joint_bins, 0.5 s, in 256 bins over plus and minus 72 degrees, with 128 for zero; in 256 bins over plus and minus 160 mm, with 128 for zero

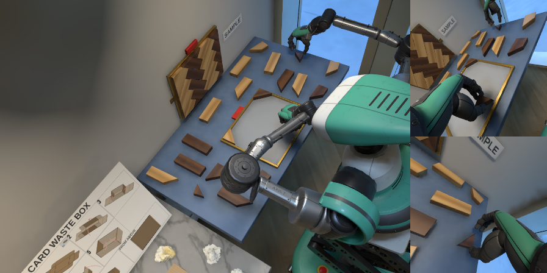R joints 62 89 -37 94 81 -60 13, 565 -512 850, 0 -1 -100, 99 -11 0, 42, tips 15 18 124, 24 75 125, 7 75 125, -10 40 66, -22 39 60. L joints 130 17 -95 125 72 -72 83, 386 -109 870, -2 0 -100, -86 52 2, 16, tips 15 -33 124, 24 -65 125, 5 -63 125, -10 -42 56, -22 -42 51. Torso joints 113. Base. Camera 62 665 1990, 43 -41 -81, -81 -57 -14

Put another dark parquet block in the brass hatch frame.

128 128 128 128 128 128 128 113 128 128 128 128 128 128 128 128 128 128 128 128 128 128 128 124 81 131 84 132 97 166 4 127 128 128 128 128 128 128 128 128 128 128 128 128 128 128 128 128 128 128
